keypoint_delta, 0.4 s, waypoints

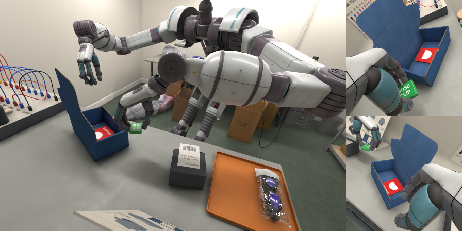R -361 286 768, 26 97 -3, -8 -1 -100, 40, tips 22 28 154, 29 88 155, 6 88 155. L -106 337 473, 0 100 1, 99 0 10, 37, tips 22 -29 153, 30 -87 155, 6 -87 155. Base. Camera 491, 5 51 86, 100 -9 0

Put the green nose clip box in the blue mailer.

R500500500500500505500500496t500500500 L373528552482501503513500494t501487498i500508499m500505499 B500500500
